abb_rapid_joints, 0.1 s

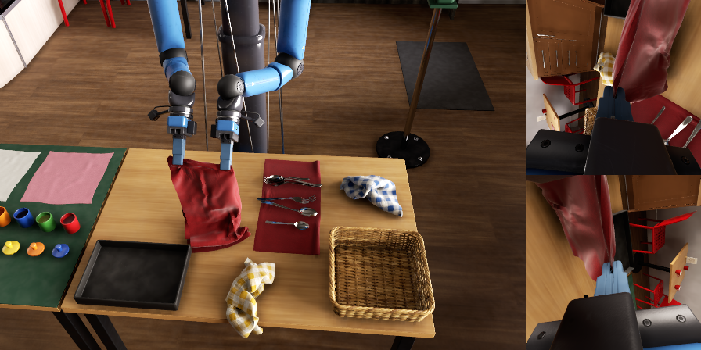R joints -21 -4 117 -16 -69 -69, 542 -98 250, 74 0 -68, 68 0 74, 3. L joints -29 1 112 -22 -70 -61, 552 41 248, 74 -1 -67, -67 0 -74, 4. Torso joints 786. Base. Camera 1457 268 1156, -69 -9 -72, -10 99 -3
T_ROB_R: MoveAbsJ [-21.4,-3.5,117.5,-16.4,-69.4,-69.3], vmax, fine, tool0;
T_ROB_R: g_MoveTo 2.6;
T_ROB_L: MoveAbsJ [-29.5,1.3,111.6,-22.4,-70.3,-61.5], vmax, fine, tool0;
T_ROB_L: g_MoveTo 3.8;
Set_torso [786.0];
Set_base [0.0,0.0,0.0];

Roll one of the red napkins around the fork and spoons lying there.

T_ROB_R: MoveAbsJ [-22.4,-6.3,117.4,-16.3,-69.8,-68.0], vmax, fine, tool0;
T_ROB_R: g_MoveTo 0.0;
T_ROB_L: MoveAbsJ [-30.4,-1.2,111.6,-21.7,-70.9,-60.1], vmax, fine, tool0;
T_ROB_L: g_MoveTo 0.0;
Set_base [-0.1,-0.1,0.0];
